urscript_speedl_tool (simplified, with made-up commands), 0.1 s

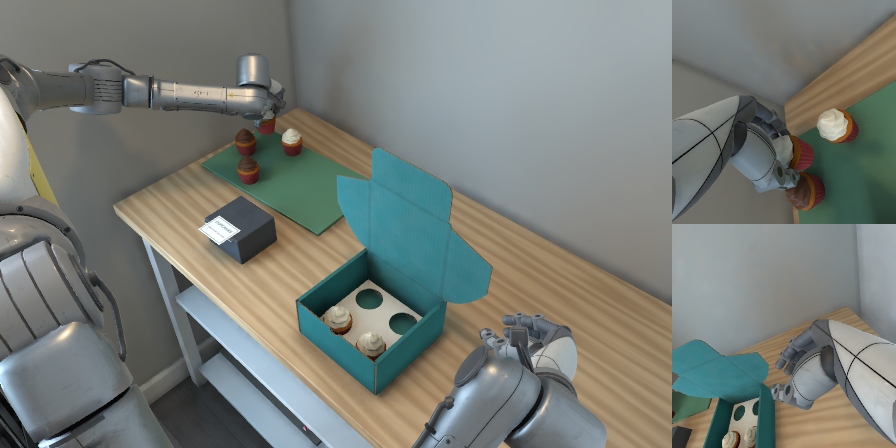R 201 654 493, -43 52 73, 90 14 42, 22, tips 15 32 134, 25 69 135, 6 70 135, -11 70 131. L -216 851 1357, -31 94 15, -42 1 -91, 47, tips 13 -19 134, 25 -81 135, 7 -82 135, -11 -46 63. Base. Camera 966, -2 67 74, 100 3 0

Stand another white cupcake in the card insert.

right: speedl(in_tool([0.000, 0.000, 0.000, 0.00, 0.00, 0.00]), a=5)
right: rq_move(201)
right: set_thumb([0.000, 0.000, 0.000])
right: set_index([0.000, 0.000, 0.000])
right: set_middle([0.000, 0.000, 0.000])
right: set_ring([0.000, 0.000, 0.000])
left: speedl(in_tool([0.132, 0.184, -0.077, 0.15, 0.00, 0.37]), a=5)
left: rq_move(177)
left: set_thumb([0.000, 0.000, 0.000])
left: set_index([0.000, 0.000, 0.000])
left: set_middle([0.000, 0.000, 0.000])
left: set_ring([0.000, 0.000, 0.000])
set_base([0.000, 0.000, 0.00])
